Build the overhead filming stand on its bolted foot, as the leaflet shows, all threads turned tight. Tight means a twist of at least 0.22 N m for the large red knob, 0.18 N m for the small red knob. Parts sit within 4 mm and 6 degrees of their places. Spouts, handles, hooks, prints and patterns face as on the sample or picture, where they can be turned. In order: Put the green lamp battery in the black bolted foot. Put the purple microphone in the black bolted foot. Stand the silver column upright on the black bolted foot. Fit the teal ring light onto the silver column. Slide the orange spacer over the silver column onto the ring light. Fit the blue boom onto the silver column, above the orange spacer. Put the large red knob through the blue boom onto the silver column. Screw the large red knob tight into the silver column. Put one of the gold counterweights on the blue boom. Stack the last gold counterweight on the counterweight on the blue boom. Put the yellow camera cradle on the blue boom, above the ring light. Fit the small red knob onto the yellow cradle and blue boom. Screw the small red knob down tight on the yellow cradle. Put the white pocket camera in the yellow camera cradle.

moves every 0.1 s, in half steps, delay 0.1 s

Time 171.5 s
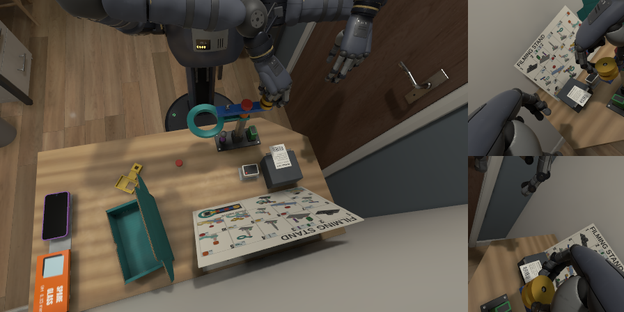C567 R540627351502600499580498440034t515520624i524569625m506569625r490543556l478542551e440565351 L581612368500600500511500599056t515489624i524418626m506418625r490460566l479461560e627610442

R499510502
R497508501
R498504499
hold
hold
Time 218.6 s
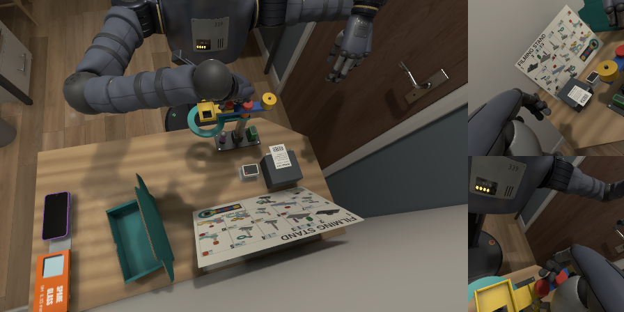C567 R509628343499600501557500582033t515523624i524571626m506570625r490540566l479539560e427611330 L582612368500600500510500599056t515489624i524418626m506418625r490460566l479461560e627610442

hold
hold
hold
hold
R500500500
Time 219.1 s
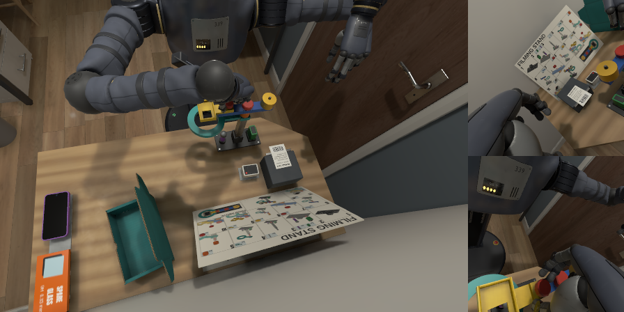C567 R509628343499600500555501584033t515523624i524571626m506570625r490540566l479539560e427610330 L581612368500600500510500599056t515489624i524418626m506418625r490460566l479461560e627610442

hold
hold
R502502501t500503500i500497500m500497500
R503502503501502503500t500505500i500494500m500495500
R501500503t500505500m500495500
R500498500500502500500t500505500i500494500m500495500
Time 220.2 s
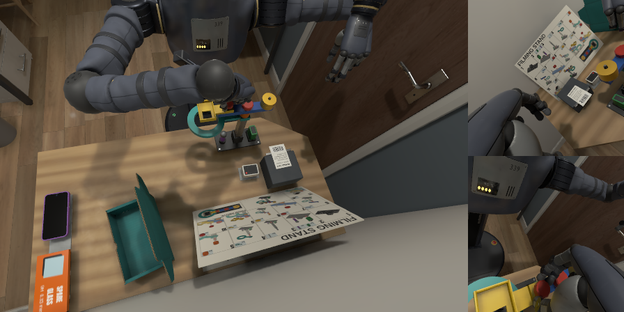C567 R509629344498600500559501581020t515528625i524562626m507564625r490540566l479539560e427610330 L581612368500600500510500599056t515489624i524418626m506418625r490460566l479461560e627610442

R498500499498548499500t501511497i499496499m499495498r500500497l500500497
R497500501498574499500t501511497i499495499m500494498r500500497e436476516
R499500502497594501500m500494498r500500497l501500498
R500500500497602501500t502512497r500500497l501501498
R500500500498602499500t502514496i499494498m500493497r500500497l501501498
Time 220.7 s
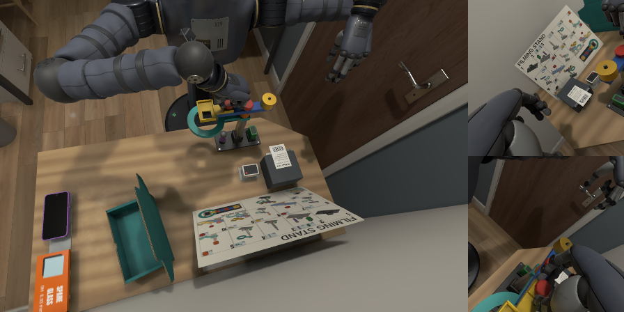C567 R509629344497600500595503531019t515529624i524562625m506564625r490540562l479539556e415605333 L581612368500600500510500599056t515489624i524418626m506418625r490460566l479461560e627610442

R500500500498602499500r500500497l500500498
R499500502498600499500t502515496i499493498l500500498e494428527
R499498502498602499500i499494498r500501498l500500498
R502498501498604499500l500501498
R502498501498604499500r499501499
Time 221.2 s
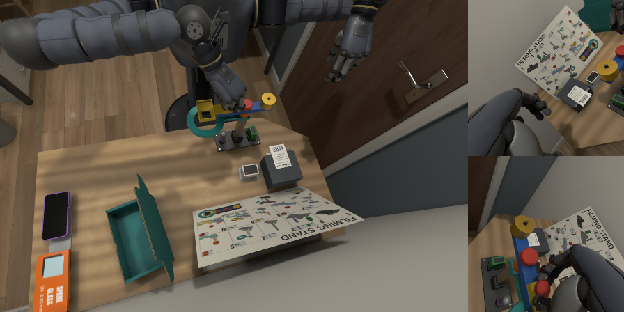C567 R509629344498600500580502441018t515529624i524562625m507564625r491540558l479540552e410588340 L581612368500600500510500599056t515489624i524418626m506418625r490460566l479461560e627610442

R502500501498604499500e580422525
R500500500498604499500m499492497r500501499l500501499
R500498500497604501500
R500498500497604501500e599456531
R502500501497604501500r499501499e594454542
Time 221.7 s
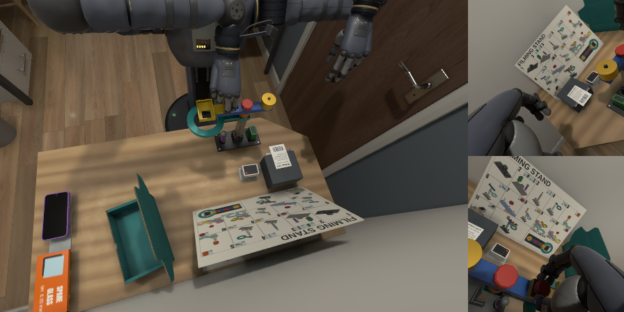C567 R509629344498600500496500400018t515529624i524562625m506564625r490541557l478542551e431570347 L581612368500600500510500599056t515489624i524418626m506418625r490460566l479461560e627610442

R500500500498604499500e588454553
R500498500498604499500e582456559
R500498500498604499500
R500498500498598499500e555524492
R500500500500564500500e527534473
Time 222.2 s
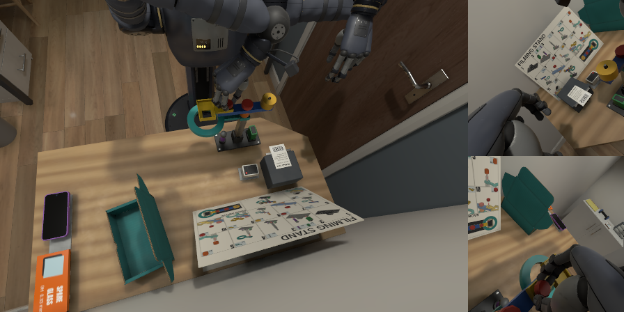C567 R509629344498600500415498448018t515529624i524562625m506564625r490542556l478542551e454560359 L582612368500600500510500599056t515489624i524418626m506418625r490460566l479461560e627610442

R499500497500524500500
hold
hold
hold
hold
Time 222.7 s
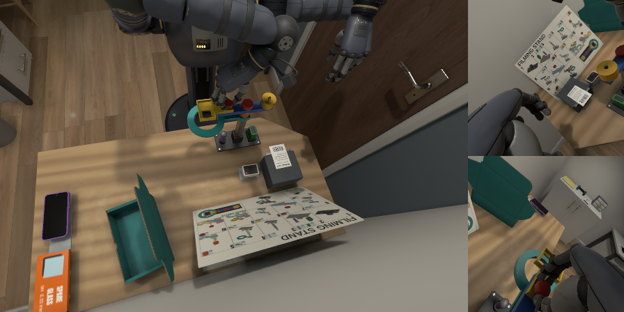C567 R509629344498600500406498465018t515530624i524562625m506564625r490542556l478542551e457564355 L581612368500600500510500599056t515489624i524418626m506418625r490460566l479461560e627610442

hold
R497498501
hold
hold
R498498499500496500500t502512497i499495499m500494498r500501500
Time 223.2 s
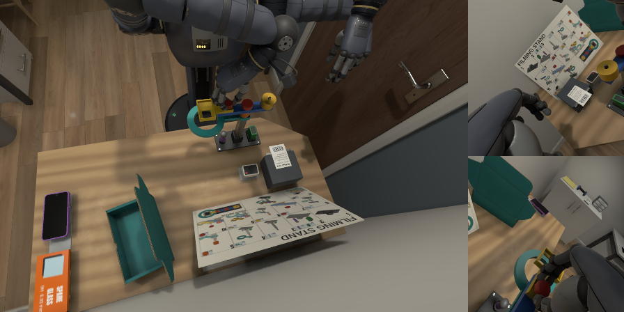C567 R509629344498600500406498465018t515529624i524562625m506564625r490542556l478542551e457564356 L581612368500600500510500599056t515489624i524418626m506418625r490460566l479461560e627610442

R498498499500490500500t501505499i499498499m500498499
R500498500500476500500t500499500i500501500m500501500r500499500e491484516
R499498502500458500500t499498500i500502500m500502500r500499500e485464535
R499498502502432501500t499497500i500503500m500503500e466464529
R497500501502410501500t499496500i500504500m500504500
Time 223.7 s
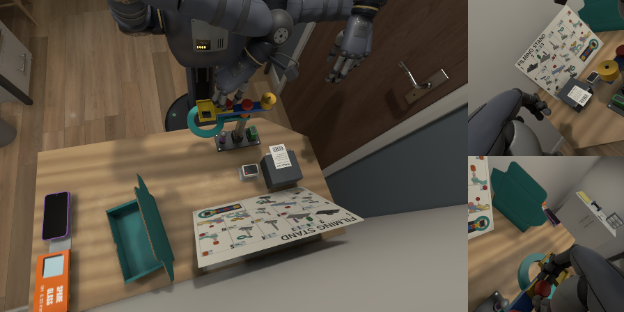C567 R509629343498600500418498443023t516527625i524564625m506566625r490542556l478542551e455561359 L582612368500600500510500599056t515489624i524418626m506418625r490460566l479461560e627610442

R498500499503400499500t500495500i500506500m500505500r500499502l500499501
R499502497503398499500t500497500r500499506l501498505
R498500499502398501500r500499505l500498504
R499500502502398501500l501498504
R499500502503398499500r500500502l501498503
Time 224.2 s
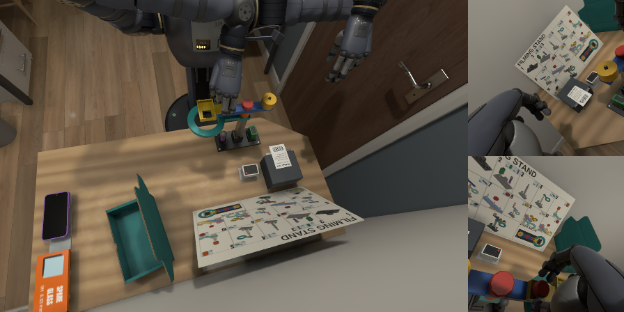C567 R509629343498600500499500400033t515523625i524570625m506571625r490540561l478540555e435562354 L581612368500600500510500599056t515489624i524418626m506418625r490460566l479461560e627610442

R500500500503400499500r500500502
R499500497502400501500r500500502l500500502e415566469
R498500499502398501500r500500502
R499500502502400501500r500500502
R500500500504402499500r500500502l500501501
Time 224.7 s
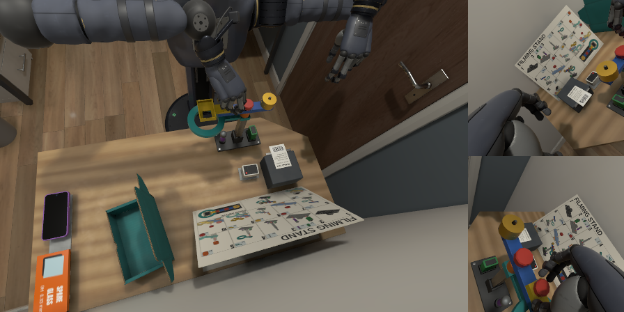C567 R509629344498600500581502441033t515522625i524571625m506571625r490540564l479538558e411579345 L581612368500600500510500599056t515489624i524418626m506418625r490460566l479461560e627610442

R501500498504404499500
R501502498503404499500e506564473
R501502498502400501500
R500500500502398501500
R500500500502398501500
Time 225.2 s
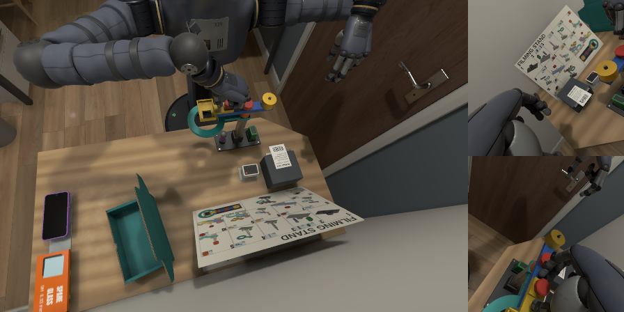C567 R509629343498600500596502529033t515522625i524571625m506571625r490540566l478539559e410598337 L581612368500600500510500599056t515489624i524418626m506418625r490460566l479461560e627610442

R500500500503400499500e575532475
R502500501501432498500
R502500501500472500500
R497500501
hold
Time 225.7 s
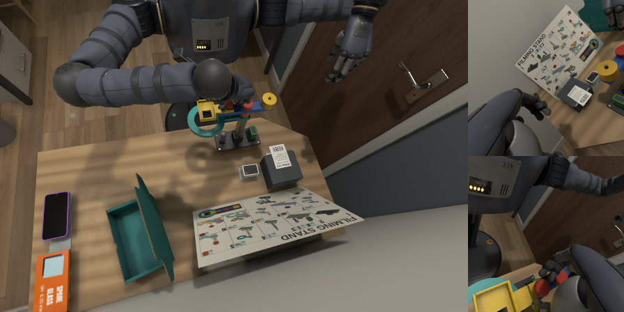C567 R509629343498600500563501578033t515522625i524571625m506571625r490540566l478539559e424606331 L582612368500600500510500599056t515489624i524418626m506418625r490460566l479461560e627610442

hold
hold
hold
R502500501
hold
hold
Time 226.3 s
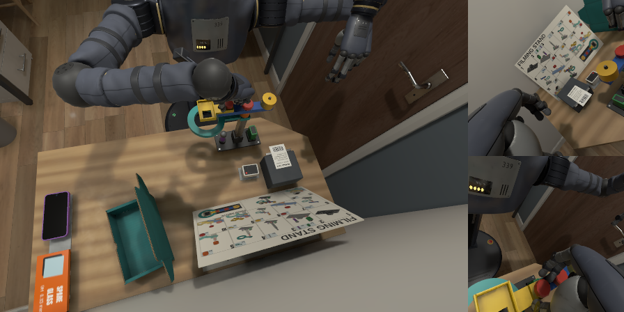C567 R509629344498600500563501578033t515522625i524571625m506571625r490540566l478539559e424605331 L581612368500600500510500599056t515489624i524418626m506418625r490460566l479461560e627610442

R497500501498502499500t500503500i499497500m500497500
R497498501t500506500i500495500m500495500
Ri500495500m500495500
R500500500501502498500t500505500i500495500m500495500
Rt500505500i500495500m500494500
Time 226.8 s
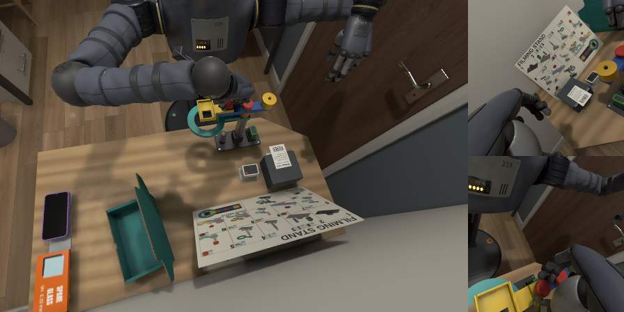C567 R509629344498600499564501577023t515528625i524566625m506566626r490540566l478539559e423605332 L581612368500600500510500599056t515489624i524418626m506418625r490460566l479461560e627610442

R500500500500504500500t500500499i500494500m500499500
Rt500505498i499498499m500498498
R498500499500510500500t501512496i499497498m500496497r500500497l501500498
R498500499500528500500t501515496i499496498m500495498
R498500499498550499500t501510498i499496499m500496499r500500497l501501497
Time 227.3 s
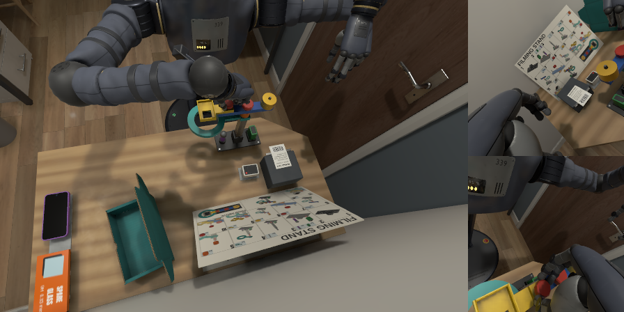C567 R509629344499600500570501572020t515529624i524564625m507564625r490540564l479539558e422605332 L582612368500600500510500599056t515489624i524418626m506418625r490460566l479461560e627610442

R500498500498576499500i499495499m499495499r500500497e443464522
R500498500498594499500t502509498r500500497l500500498
R499500502498600499500t502511497r500500497l500500498
R499500502498600499500t502513497i499493498m500494498r500500497l500500498
R500500500498598499500t502514496m500493497l500501498e485428535
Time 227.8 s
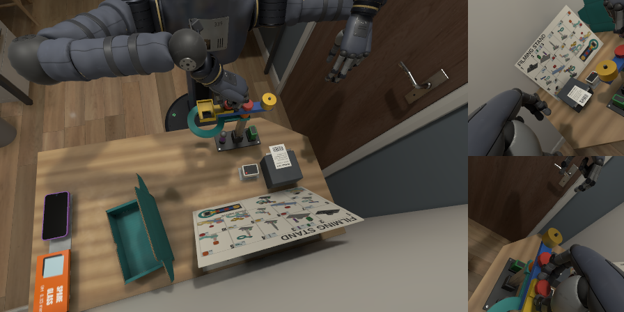C567 R509629344498600499600502502019t515530624i524564625m506564625r490540560l479540554e408596338 L581612368500600500510500599056t515489624i524418626m506418625r490460566l479461560e627610442

R500500500498596499500r500501497l500501498
R500498500500598500500l500501498
R502498501500602500500m500494498e553418531
R502498501498604499500
R502498501498606499500r500502499l500501499
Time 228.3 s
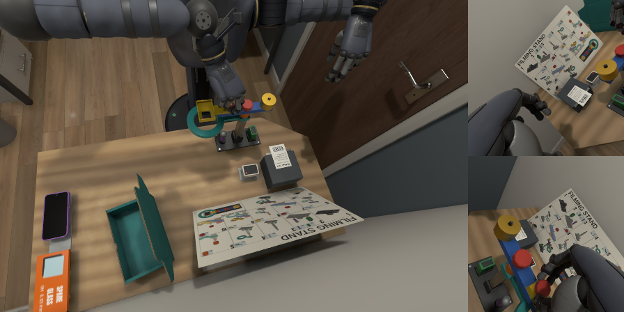C567 R509629343498600500562501421019t515530624i524563625m506564625r490541557l478541552e413576346 L581612368500600500510500599056t515489624i524418626m506418625r490460566l479461560e627610442

R500498500498606499500e599434537
R500500500498608499500
R500500500498608499500
R500498500498606499500e596474534
R500498500498606499500
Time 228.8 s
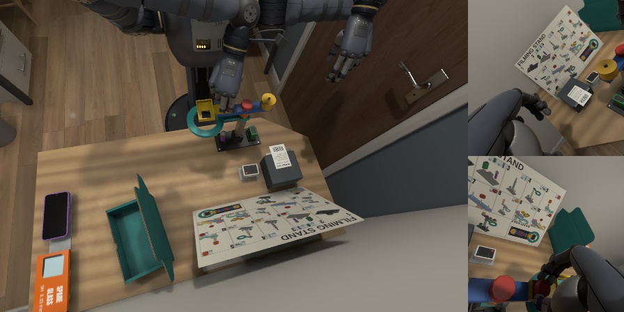C567 R509629344499600500467499406019t515530624i524563625m506564625r490543556l478542551e438561355 L581612368500600500510500599056t515489624i524418626m506418625r490460566l479461560e627610442

R500498500498606499500e580496525
R500498500498606499500e564522495
R500498500498606499500e543556455
R498500499500582500500e525552455
R496500499500540500500
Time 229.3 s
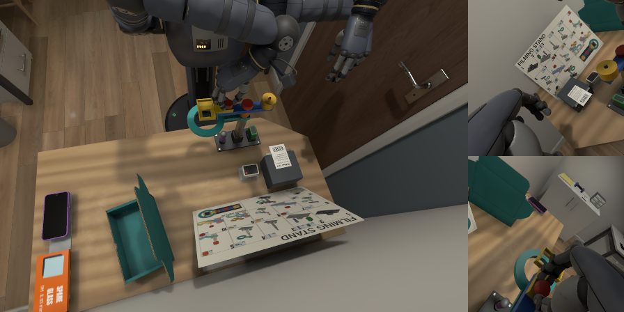C567 R509629344499600500403499475019t515530624i524563625m506564625r490543556l478542551e457564356 L582612368500600500510500599056t515489624i524418626m506418625r490460566l479461560e627610442

Rt503513496
hold
R500498500
hold
R498498499500498500500t501507499i499496499m500497499
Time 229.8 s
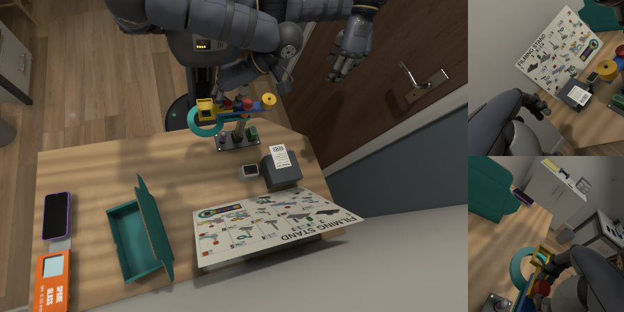C567 R509629344499600500401498485019t516530624i524563625m506564625r490543556l478542551e458567354 L582612368500600500510500599056t515489624i524418626m506418625r490460566l479461560e627610442

R499498502500494500500t499500500i500500501m500499500
R500498500500482500500t500499500i500502500m500502500
R500500500500466500500t500498500i500503500m500503500e491486510
R500500500500446500500t500497500i500504500m500504500e485460535
R500500500502422501500t500495500i500505500m500505500r500499502l500499501e473442552
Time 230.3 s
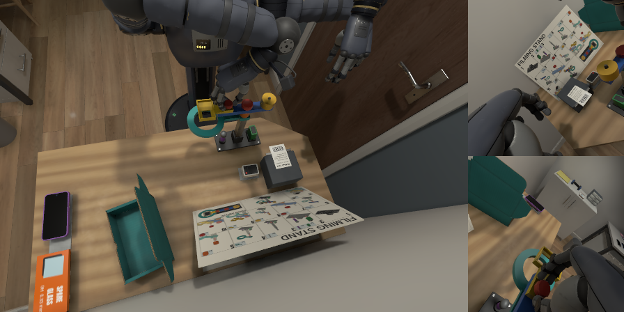C567 R509629343498600500406498466024t516527624i524566626m506567626r490543556l478542551e457566354 L581612368500600500510500599056t515489624i524418626m506418625r490460566l479461560e627610442

R497498501502406501500t500496500r500497503l501497503e452458531
R497498501502400501500r500498506l500499504
R498502499502400501500r500499504l500500504
R499502497502400501500r500500503l501499504
R500500500503400499500r500500502l501499504
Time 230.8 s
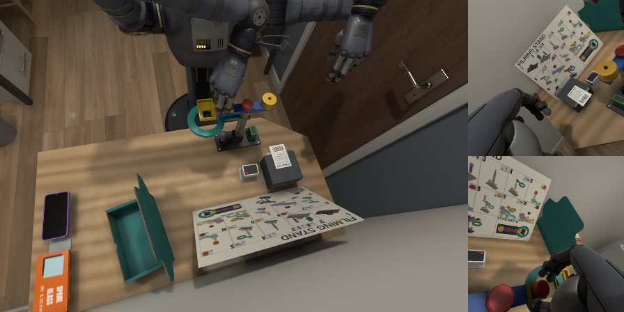C567 R509629343498600500467499406033t515523624i524570626m506571626r490540562l478540555e443558358 L581612368500600500510500599056t515489624i524418626m506418625r490460566l479461560e627610442

R499498502503402499500r500500502l501499503
R497500501502402501500r500500502l500500502
R498500499502400501500r500500502
R500500500502400501500r500500502e415570469
R500500500502400501500
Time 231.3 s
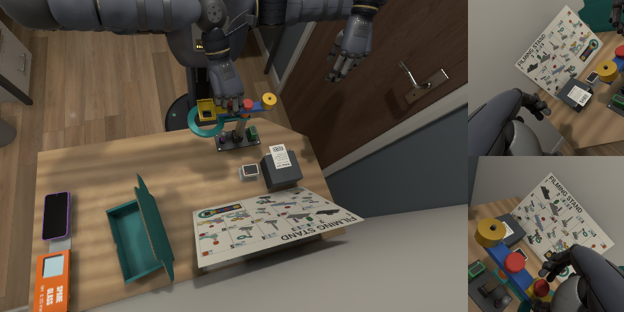C567 R509629344498600500557501418033t515523624i524570626m506571626r490540565l479539559e418571348 L581612368500600500510500599056t515489624i524418626m506418625r490460566l479461560e627610442

R500500500502402501500
R499502497503404499500e467574473
R499502497503404499500
R500500500502402501500
R500500500502400501500
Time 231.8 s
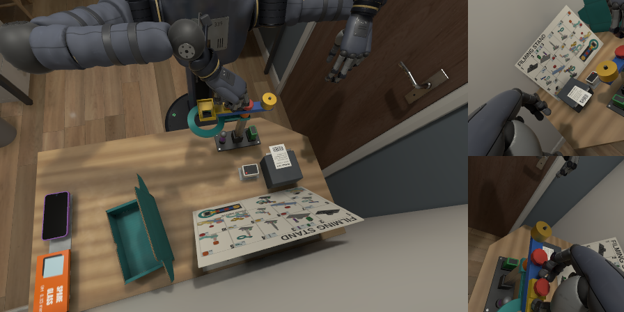C567 R509629344498600500600502495033t515523624i524570626m506571626r490540566l479539559e406591340 L581612368500600500510500599056t515489624i524418626m506418625r490460566l479461560e627610442

R502500501502398501500e550552467
R502500501500398500500
R500500500500400500500
R500500500502418501500e568520484
R500500500502458501500
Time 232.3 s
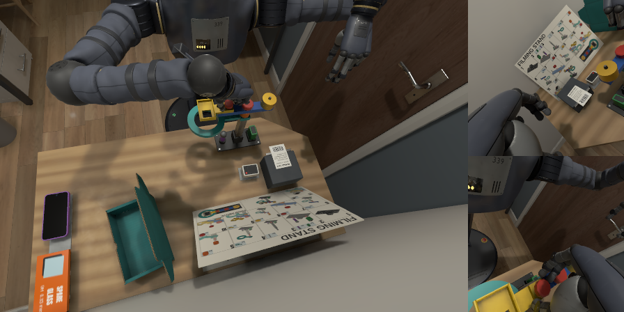C567 R509629344499600500564501577033t515523624i524570626m506571626r490540566l479539559e421605332 L581612368500600500510500599056t515489624i524418626m506418625r490460566l479461560e627610442

R500500500500488500500
hold
hold
R500500500498502499500t500505500i500494500m500495500
hold
